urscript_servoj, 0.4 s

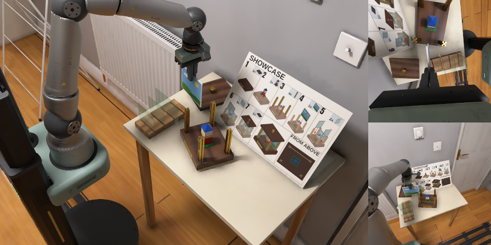R joints -9 12 -32 103 8 67 -105, 470 -142 1034, 0 1 -100, -98 18 0, 2. Torso joints 452. Camera -221 -863 1850, 46 51 -72, 74 -67 1
servoj([-0.1623, 0.2163, -0.5602, 1.8004, 0.1346, 1.1612, -1.8308])
rq_move(250)
set_torso([0.452])

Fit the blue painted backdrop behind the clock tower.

servoj([-0.0316, 0.3105, -0.6657, 1.5987, 0.2024, 1.3051, -1.9216])
rq_move(254)
